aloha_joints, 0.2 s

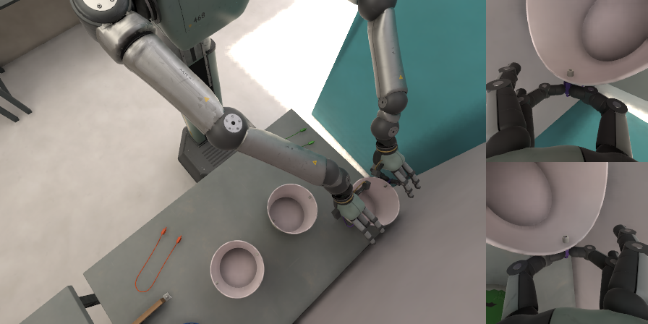R joints 68 -4 -100 34 -30 -22 118, 786 26 123, 62 12 -77, 78 -2 63, 4, tips 0 -12 129, 23 77 145, 0 10 131, -23 78 145. L joints 65 31 -92 63 -27 -25 113, 770 221 124, 63 -6 -77, -77 -12 -62, 4, tips 0 12 129, 23 -77 145, 0 -10 131, -23 -77 145. Torso joints 859. Base. Camera 635 -331 1029, -27 22 -94, 65 76 -1
[1.137, 0.545, -1.611, 1.099, -0.471, -0.432, 1.967, 0.03, 0.000, 0.012, 0.129, 0.023, -0.077, 0.145, 0.000, -0.010, 0.131, -0.023, -0.077, 0.145, 1.185, -0.068, -1.744, 0.590, -0.519, -0.383, 2.059, 0.03, 0.000, -0.012, 0.129, 0.023, 0.077, 0.145, 0.000, 0.010, 0.131, -0.023, 0.078, 0.145, 0.859, 0.000, 0.000, 0.000]

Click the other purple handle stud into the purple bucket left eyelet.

[1.135, 0.537, -1.610, 1.092, -0.468, -0.431, 1.965, 0.00, 0.000, -0.009, 0.112, 0.023, -0.078, 0.145, 0.000, 0.023, 0.096, -0.023, -0.078, 0.145, 1.185, -0.070, -1.744, 0.589, -0.519, -0.382, 2.059, 0.00, 0.000, 0.010, 0.111, 0.023, 0.077, 0.145, 0.000, -0.023, 0.099, -0.023, 0.078, 0.145, 0.859, 0.000, 0.000, 0.000]
